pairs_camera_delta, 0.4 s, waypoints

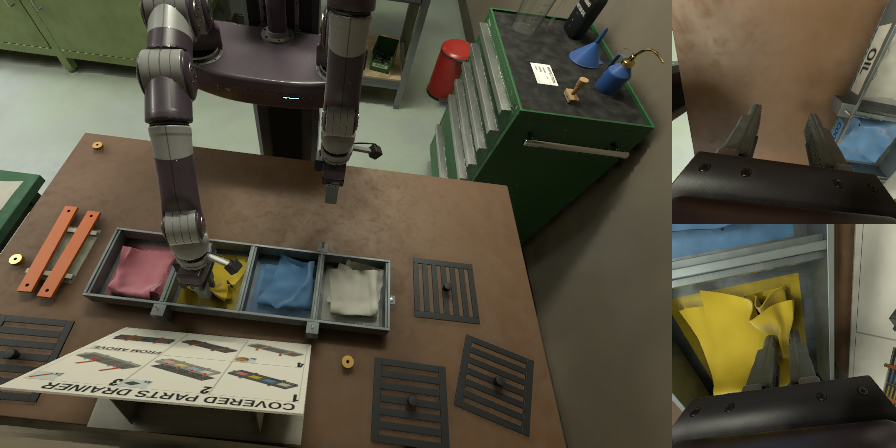R -305 152 798, -10 66 74, -7 74 -67, 17. L -9 -88 852, -8 53 85, -9 84 -53, 55. Base. Camera 812, 8 -53 -85

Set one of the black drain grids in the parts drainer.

R: position x=-1 y=+13 z=-11 rotation rx=-1.6 ry=-0.2 rz=+0.0 | L: position x=+0 y=+0 z=+0 | base forward=+0 left=+0 turn_left=+0.0
